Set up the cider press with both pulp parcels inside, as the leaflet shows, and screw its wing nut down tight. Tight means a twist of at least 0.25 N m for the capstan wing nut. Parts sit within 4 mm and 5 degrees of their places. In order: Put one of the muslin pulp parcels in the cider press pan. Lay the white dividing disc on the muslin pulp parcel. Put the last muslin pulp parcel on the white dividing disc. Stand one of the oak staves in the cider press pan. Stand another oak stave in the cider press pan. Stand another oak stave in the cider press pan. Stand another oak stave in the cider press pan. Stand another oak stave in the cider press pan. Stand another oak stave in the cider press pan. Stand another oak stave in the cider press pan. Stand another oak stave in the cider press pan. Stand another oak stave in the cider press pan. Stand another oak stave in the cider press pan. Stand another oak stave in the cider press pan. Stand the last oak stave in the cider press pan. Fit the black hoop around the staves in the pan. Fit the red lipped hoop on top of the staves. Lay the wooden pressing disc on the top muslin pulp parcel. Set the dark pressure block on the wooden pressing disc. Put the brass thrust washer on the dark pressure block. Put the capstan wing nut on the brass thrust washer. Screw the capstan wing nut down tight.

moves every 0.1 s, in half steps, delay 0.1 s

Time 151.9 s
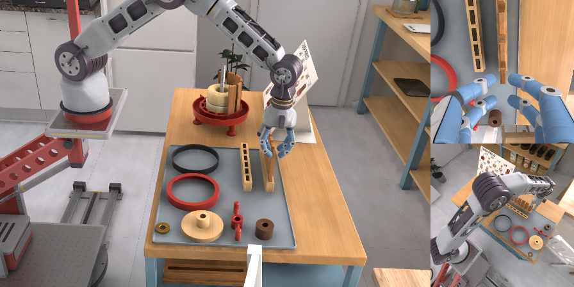C533 R556684520499600501600501499017t518484647i518517646m482516646r482484646e480577551

R500526500t500502500i500499500m500499500r500501500
R500534500t500505500i500496500m500496500r500504500
R500530500t500505500
R502520500t500505500i500496500m500496500r500504500
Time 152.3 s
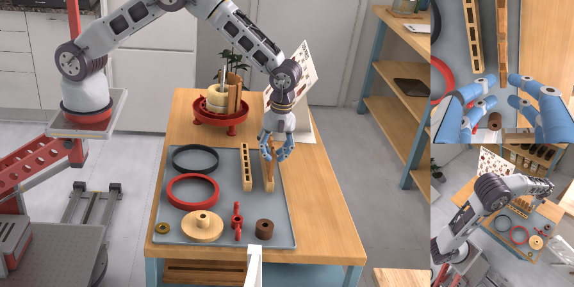C533 R556688520499600501600501499014t518486647i518516646m482515646r482485646e481579551

Rt500505500i500496500m500496500r500504500
Rt500503500i500501500m500496500r500504500
Rt500500499m500496500r500505500
Rm500495500r500505500
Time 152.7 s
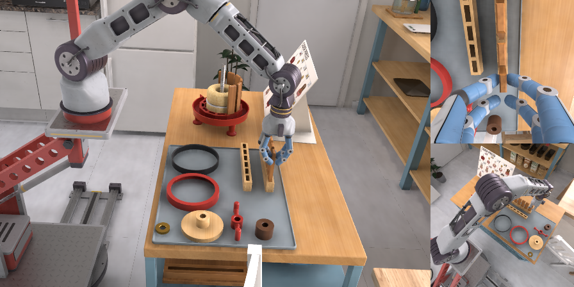C533 R556691520499600501600501499008t518490647i518514647m482509646r482491646e482580551

Ri500499500r500505500
Rt500507497i500490496m500492496r500508496
R500498500t500520490i500473486m500475484r500525484
R500484500t500530482i500460473m500462470r500538470
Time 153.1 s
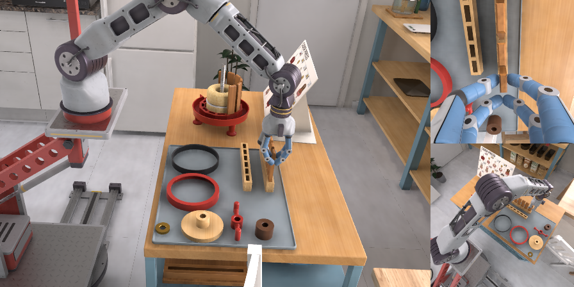C533 R556691520499600501600501499007t518490646i518513646m482507647r482494647e482580551

R500468500t500531480i500457469m500460467r500540467
R500452500m500461468
R496440499m500461469
R477420501500508500500
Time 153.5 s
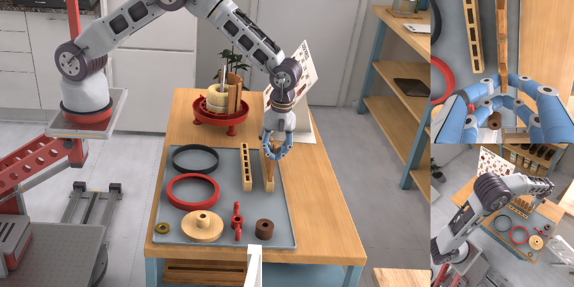C533 R556686520499600501600501499003t518493645i518512645m482505645r482496645e480578551

R455410508500518500500
R432420538500524500500
R420446572500528502500
R417472604500528502500
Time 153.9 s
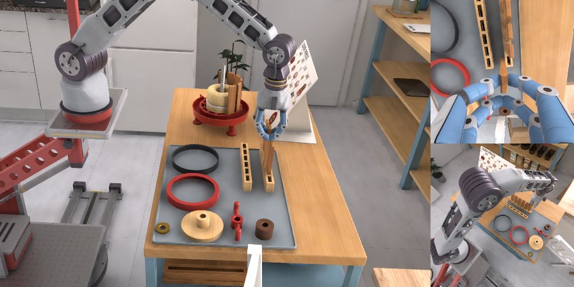C533 R548669522500600501599500489003t518493645i518512645m482505645r482496645e470566555

R422490620500528502500
R426500627502526500500
R428500629502526500500
R426498629502526500500
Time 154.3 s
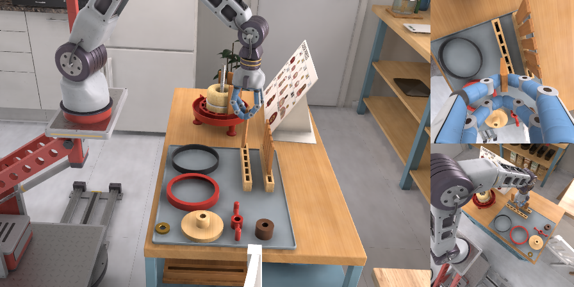C533 R532666545500600500595500470003t518493645i518512645m482505645r482496645e456553568

R426498629500526502500
R428500629502526502500
R428500629502526500500
R428500629502526500500
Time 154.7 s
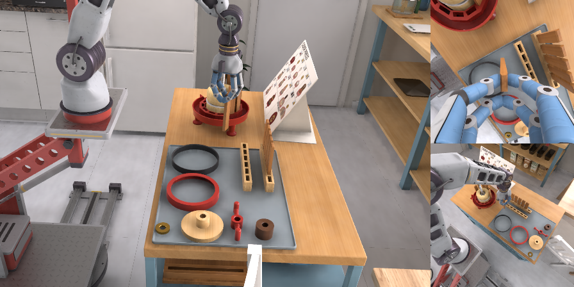C533 R518666571499600499588500453003t518493645i518512645m482505645r482496645e443546579

R428498629502526500500
R428500629502526502500
R428498629502526500500
R435500633502528500500
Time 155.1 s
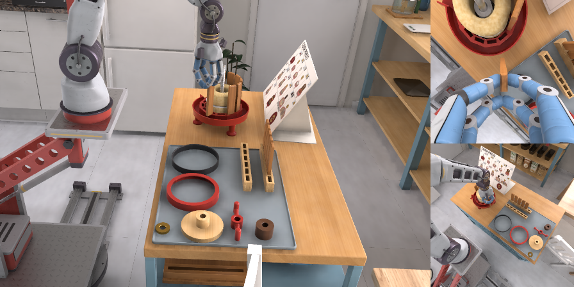C533 R501666600499600499577500436003t518493645i518512645m482505645r482496645e430541589

R443498635502528500500
R469500641502526502500
R498500639502526500500
R538504615502526500500
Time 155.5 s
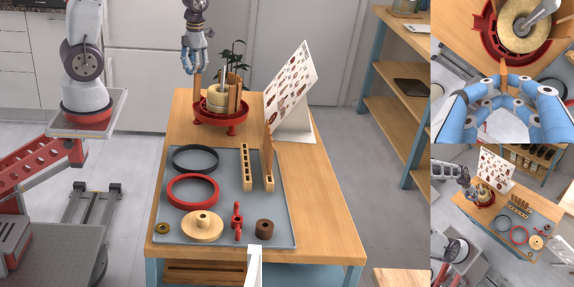C533 R491666624500600499565499424003t518493645i518512645m482505645r482496645e427541594

R566508582502522500500
R576516544502518500500
R562520518502512500500
R536514502502508500500
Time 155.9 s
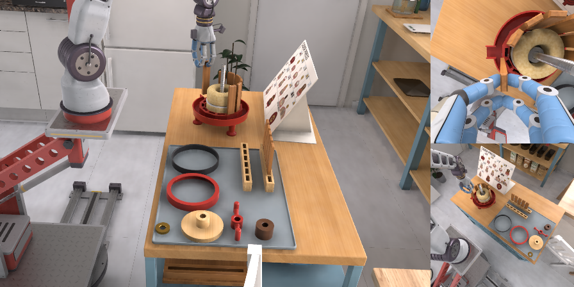C533 R503668642499600499551500414003t518493645i518512645m482505645r482496645e441547605

hold
hold
hold
hold
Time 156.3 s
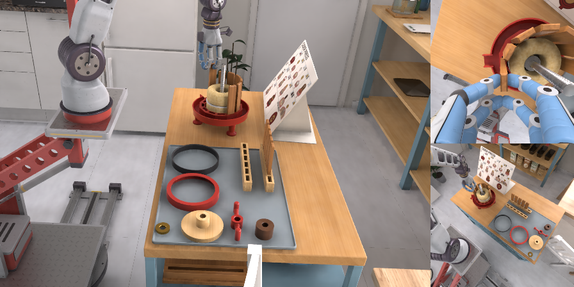C533 R506669642499600500549500413003t518493645i518512645m482505645r482496645e442548606

R502504500498498498500
R502510498497498495500
R502512498
R500514498
R500520500
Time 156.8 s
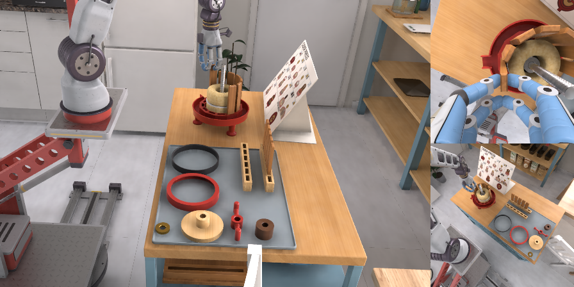C533 R507671642501600498550498414003t518493645i518512645m482505645r482496645e443548606

R500526500
R500528500
R500526500
R500518500
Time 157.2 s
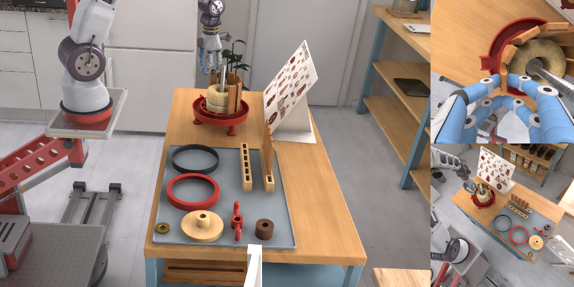C533 R506676642501600498550498414003t518493645i518512645m482505645r482496645e446550608

hold
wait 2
R500498500t500516492i500476488m500478487r500522487
Rt501500500i500499500m500499500r500501500
R500498500t500499500i500501500m500501500r500499500
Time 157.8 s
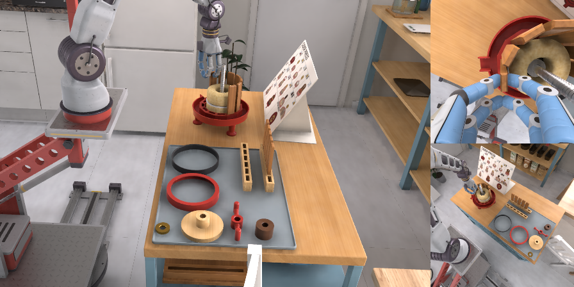C533 R506678642501600498550498414003t518493645i518512646m482505645r482496645e446550608

hold
Rt500500499i500500499m500500499r500500499
R500494500t500500499
R500470500t500496500i500504500m500504500r500496500
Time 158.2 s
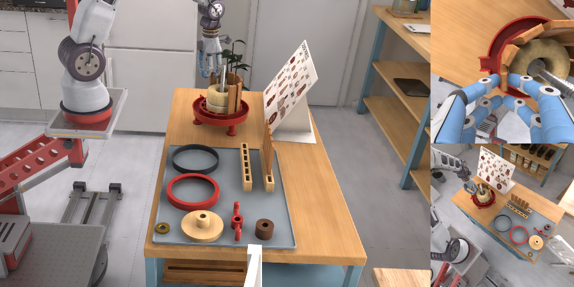C533 R506677642501600498550498414008t519491646i518515646m482507645r482493646e446550608

R500438498500498500500t500493500i500506500m500507500r500492500
R505408489500488502500t500493501m500507501r500492501
R512396472500478502500t500497501i500502501m500506501r500494501
R528410441500470502500i500499501
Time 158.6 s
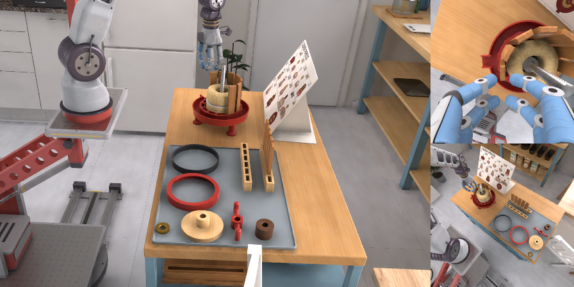C533 R507667641501600498553498415019t519484646i518520646m482513645r482487645e441547605

R539436408500466500500i500497501m500502501
R551474382500468502500i500497500
R553500373500470500500i500497500
R557520371500472500500
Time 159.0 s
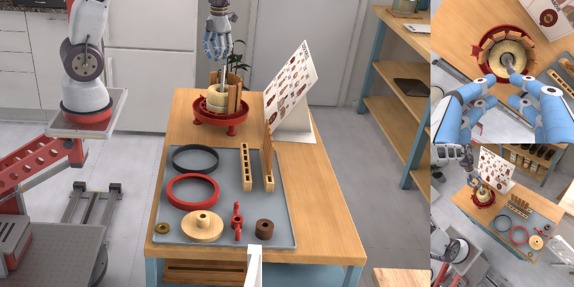C533 R515653621500600499572500430018t519484647i518518647m482516647r482484646e438544594

R556522371498474500500t500499500i500499500
R557524371498474502500
R556524371498474500500
R556524371498474500500
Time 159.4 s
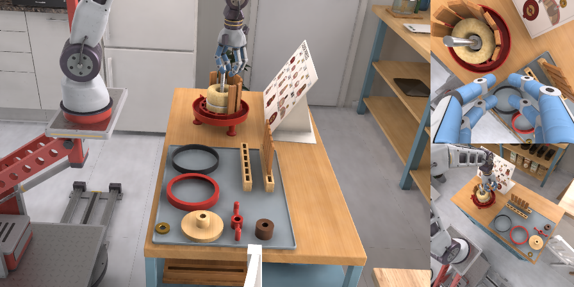C533 R525657599500600500582500443017t519483647i518516647m482516647r482484646e445546588

R556524371498474500500
R557524371500472500500
R556522371500472500500
R557522371498474500500
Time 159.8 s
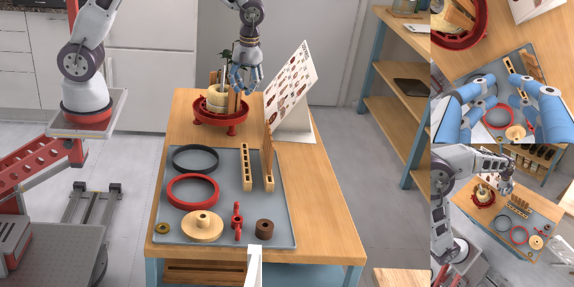C533 R537662573499600500591501459017t519483647i518516647m482516647r482484646e455551579

R557522371498474500500
R557528371498474500500
R554534377500472498500
R548558396500470498500
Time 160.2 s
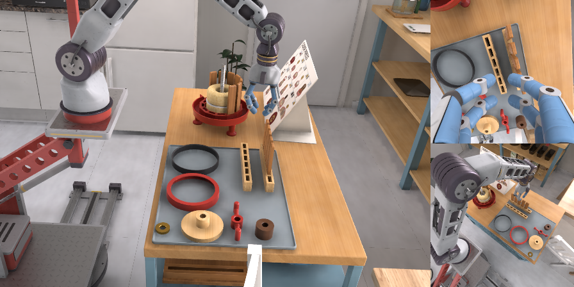C533 R549667543499600500598501479017t519483647i518516647m482516647r482484646e470563564

R538580420500470500500
R523580454498478500500
R511562480498486500500
R502532498498492498500
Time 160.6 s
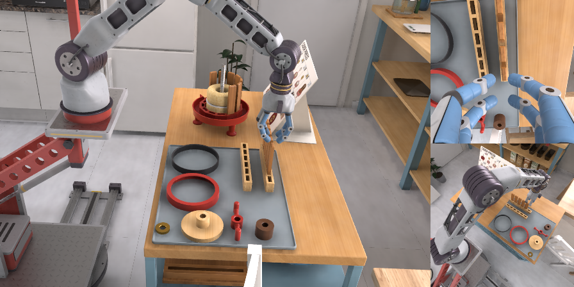C533 R556681529499600501600501497017t519483647i518516647m482516647r482484646e479574556

R502514502
hold
hold
R500514500
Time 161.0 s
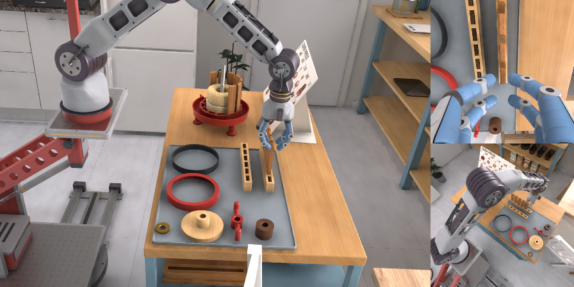C533 R556684529499600501600501500017t519483647i518516647m482516647r482484646e479575556

R500526498t500502500i500498500m500498500r500501501
R500536498t500505500i500494500m500495500r500504501
R500530500m500495500r500505500
R502520500t500505500i500494500m500495500r500506500
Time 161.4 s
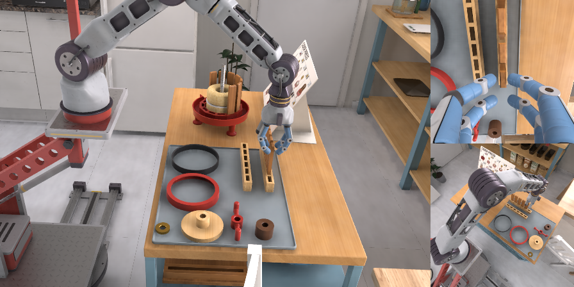C533 R556688529499600501600501499014t519485647i518515647m482515647r482485647e481576556

Rt500505500i500494500m500495500r500506500
Rt499500500i500499500m500495500r500506500
Rm500495500r500506500
Rt500508497i500488495m500492497r500508496
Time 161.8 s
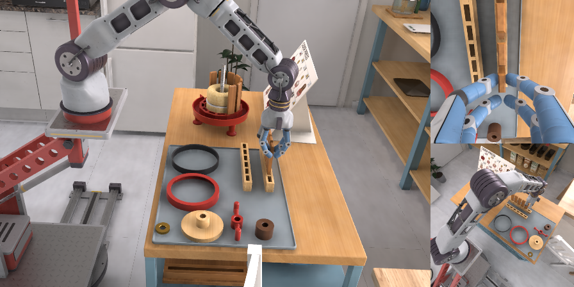C533 R557691529500600500600500499007t519488647i518512648m482509647r482492647e482578556

Rt500521490i500471485m500475486r500525485
Rt501532481i500458470m500462471r500538470
R500498500t500534478i500454464m500459466r500541466
R500484500
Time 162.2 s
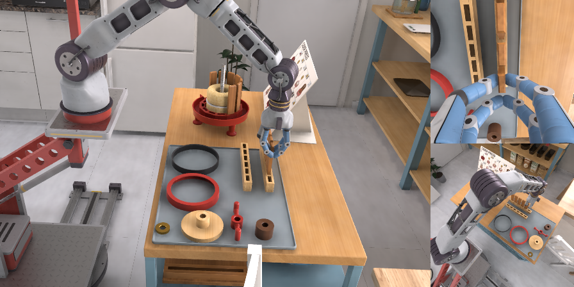C533 R557691529500600500600500499004t518490647i518510647m482506646r482496645e482578556

R500468500
R500452500m500460468
R496440499
R479422501500506500500
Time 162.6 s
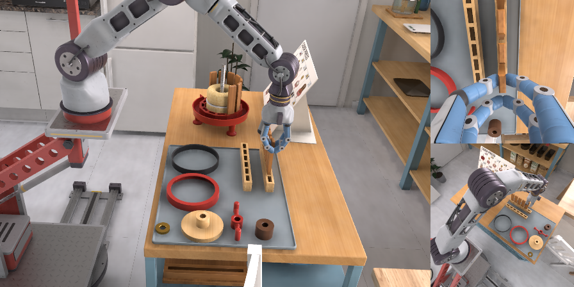C533 R557686529500600500600500499003t518491646i518510647m482505645r482496645e480575556

R459414507500510502500
R435422533500514502500
R421444560500514502500
R418468592500514500500
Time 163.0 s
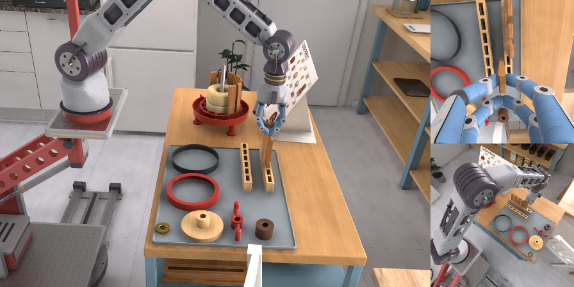C533 R549670531499600500600501494003t518491646i518510647m482505645r482496645e470565560

R422490610502514500500
R424500620502514500500
R426500619502516502500
R426498619500516502500
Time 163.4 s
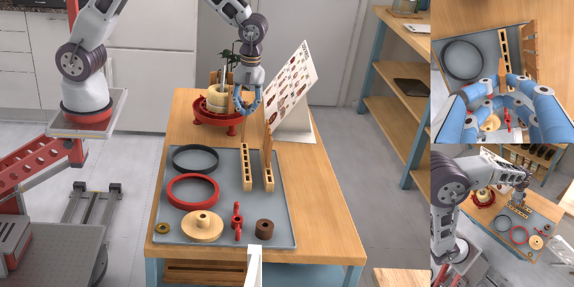C533 R533666552500600500599500484003t518491646i518510647m482505645r482496645e456552571

R426500619502514500500
R424498620502514500500
R426500619502514500500
R426500619502514502500
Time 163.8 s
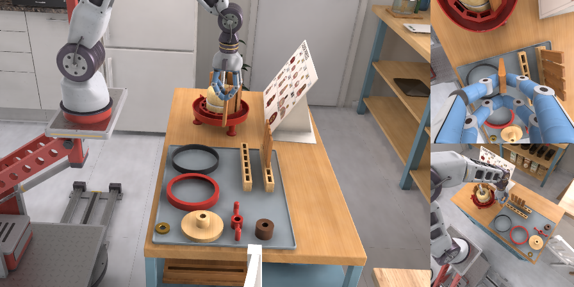C533 R518666576500600500596500473003t518491646i518510647m482505645r482496645e443545581

R426500619502514500500
R426498621502514500500
R428498621502514500500
R436500621502514502500
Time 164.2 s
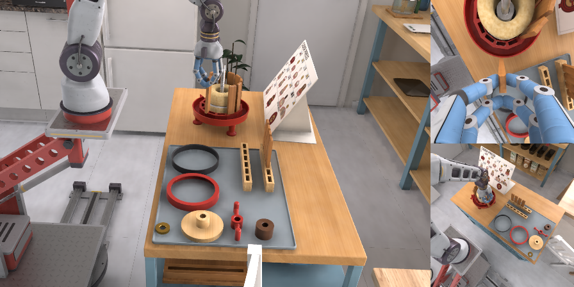C533 R501666603500600500593500463003t518491646i518510647m482505645r482496645e430541590

R449500620502514502500
R487504612502514500500
R523510597502512500500
R546518570502510500500
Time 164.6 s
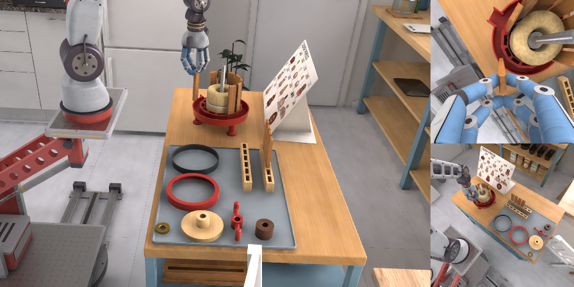C533 R493666623500600499589500455003t518491646i518510647m482505645r482496645e428541594

R544518543502508500500
R529512519
hold
Rt501532479i499454464
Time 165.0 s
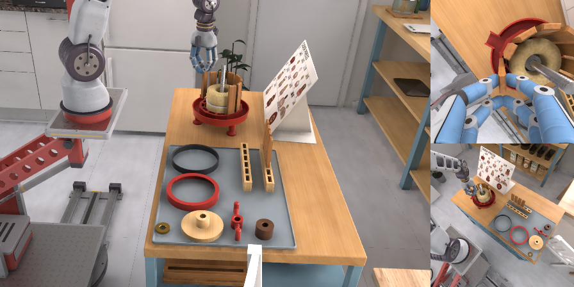C533 R501669634499600500587501450003t518491646i518510647m482505645r482496645e437545601

hold
Ri499454464
R502504498t500532479i499454464
R507512497497500497500i499454464
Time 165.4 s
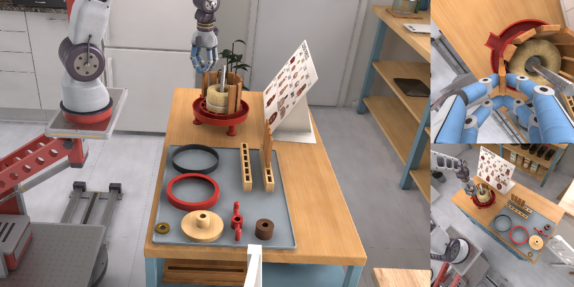C533 R501669634499600500587500450003t519491646i518510647m482505645r482496645e438545601

R509516498
R504516499498500498500
R502518498
R500522500
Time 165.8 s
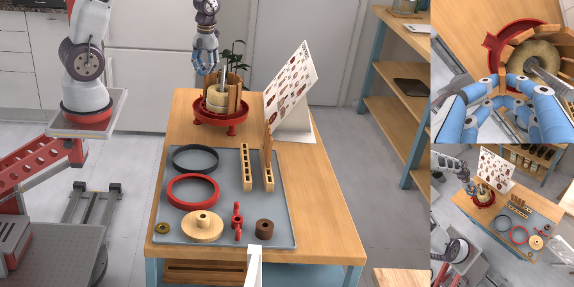C533 R502672633501600499587499450003t519491646i518510647m482505645r482496645e439546602

R500528500
R500528500
R500522500
R500512500
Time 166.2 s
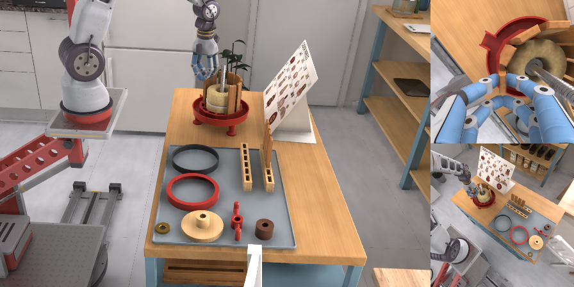C533 R502677633501600499587498450003t519491646i518510647m482505645r482496645e442547603

hold
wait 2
R500498500t500517491i499473485m500477486r500523486
R500496500t500501500i500499500m500499500r500501500
Rt500499500i500501500m500501500r500499500
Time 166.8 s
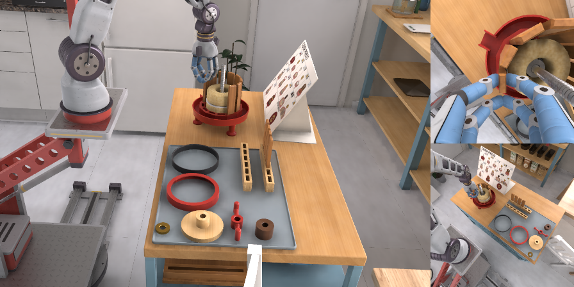C533 R502678633501600499587498450003t519491646i518510647m482505645r482496645e443548604

hold
Rt500500499i500500499m500500499r500500499
R500498500t500500499r500500499
R500488500t500496500i500504500m500504500r500496500
R500476500t500493499i500505499m500507500r500492500
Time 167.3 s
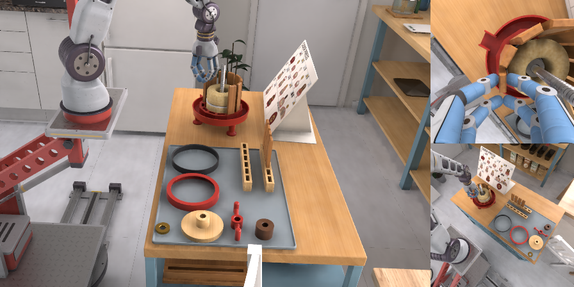C533 R502678633501600499587498450009t519488646i518513647m482508646r482493646e443547604

R500460500t500494500m500507501r500492501
R500448498t500498500i500502499m500505501r500494501
R506424491500494500500m500503501r500496501
R513408476500488500500i500499500
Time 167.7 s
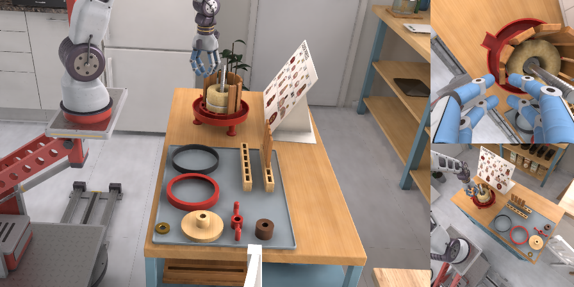C533 R502671633501600499587498450019t519482646i518517646m482514646r482486646e438545601

R533414446500482500500
R548442414500480502500m500501500
R563484393500482502500
R567514386500484502500
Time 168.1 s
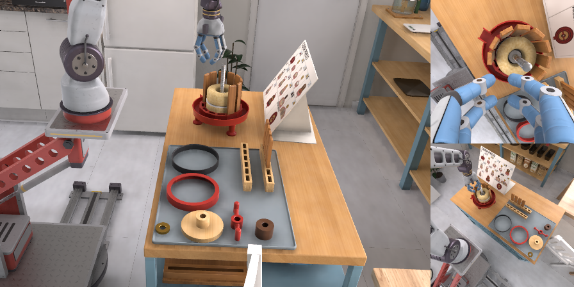C533 R509654620501600500592499461017t519483646i518516646m482516647r482484647e434542593

R567532382498484502500
R567534382498484500500
R567534382498486500500
R567534382500486500500
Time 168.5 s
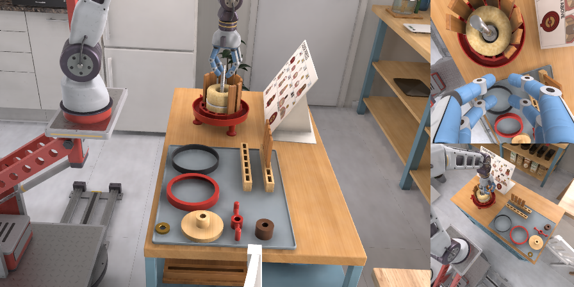C533 R523660597500600500596500472017t519483646i518516646m482516647r482484647e446547587

R567534382500486500500
R570536380498486498500
R569536382498486500500
R567534382498484500500
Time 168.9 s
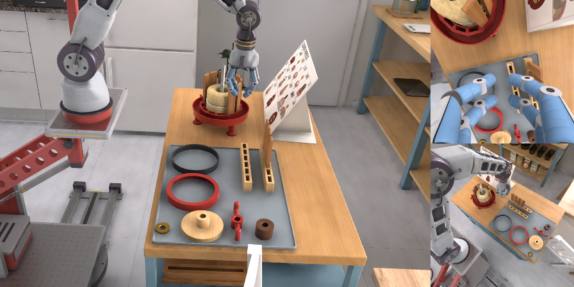C533 R537667573500600500598500481017t519483646i518516646m482516647r482484647e459554578

R567534382500484500500
R567536384500486498500
R563542391498486498500
R554548407498486500500
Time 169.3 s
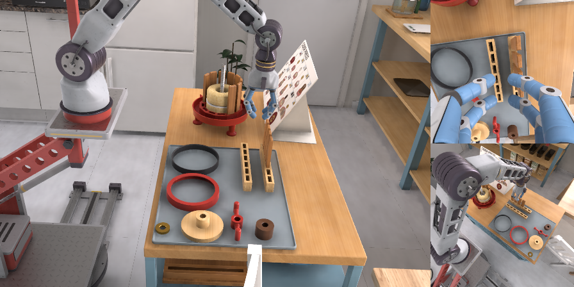C533 R549673552499600501600501490017t519483646i518516646m482516647r482484647e470562569

R536552438498488500500
R519550471498492500500
R504530493
hold
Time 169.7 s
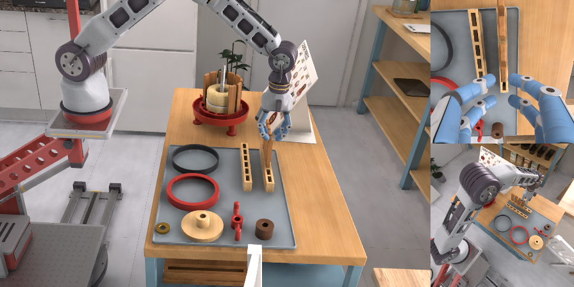C533 R556683539499600500600501499017t519483646i518516646m482516647r482484647e479572561

hold
hold
hold
R502514500
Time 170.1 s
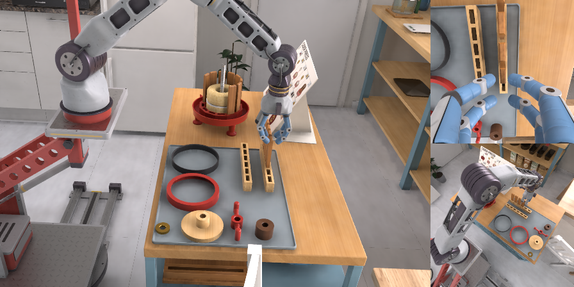C533 R556684538499600500600501499017t519483646i518516646m482516647r482484647e479573561

R502528500t500501500i500499500m500498500r500502500
R500536500t500504500i500496500m500495500r500505500
R498530500
R500520500t500504500i500496500m500495500r500505500
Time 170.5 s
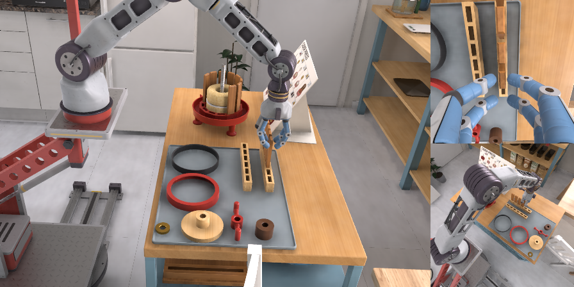C533 R556689539499600500600501499013t519485646i518514646m482514647r482486647e481575561

Rt500504500i500496500m500495500r500505500
Rt500504500i500496500m500495500r500505500
Rt500499500i500501500m500495500r500505500
Rt500501499i500498499m500498499r500502499
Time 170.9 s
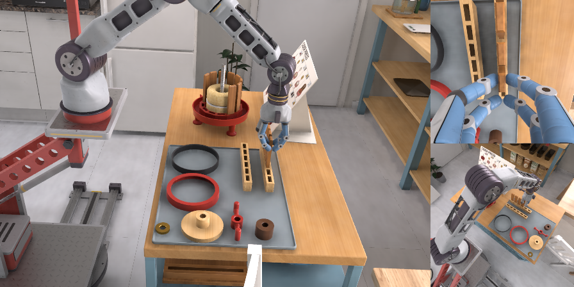C533 R557691539499600500600501499007t519489647i518512647m482508647r482492647e482576561

Rt500513493i500480490m500482490r500518490
Rt500526486i500464478m500467477r500533477
R500498500t499532479i500456467m500459466r500541466
R500484500t499531480i500458468m500460468r500540468
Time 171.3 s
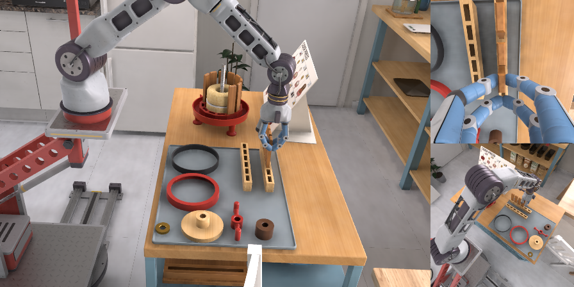C533 R557691539499600500600501499003t519490645i518510646m482505645r482495645e482576561

R500468500
R500452500m500461469r500539469
R496442501t501530481
R479420501
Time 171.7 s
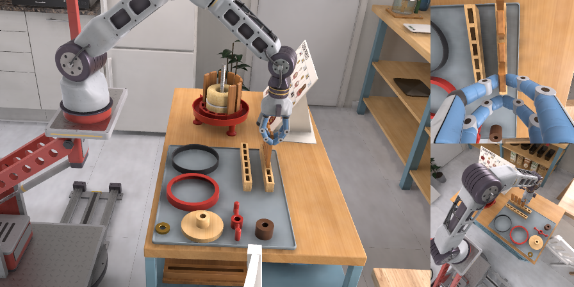C533 R556682539499600500600501499003t518491645i518510646m482505645r482496644e478572562

R455408508
R430420538
R414446571
R410474601
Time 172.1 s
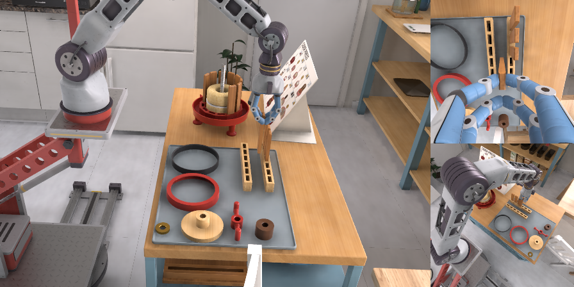C533 R544667546500600500600500499003t519491645i518510646m482505645r482496644e464558567

R413490616502498500500
R415500622
R415500622
R415500622
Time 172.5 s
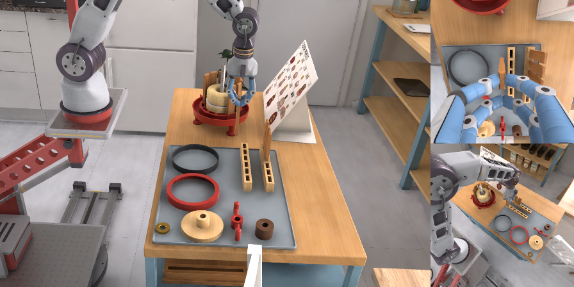C533 R529666566500600500600500500003t519491645i518510646m482505645r482496644e453550575

R415498624
R415498624
R415500624
R415500622
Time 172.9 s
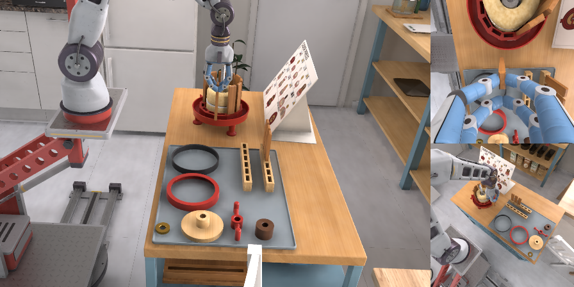C533 R511666591500600500600500500003t519491645i518510646m482505645r482496644e440544585

R422500620
R449502609
R479508596
R508516576
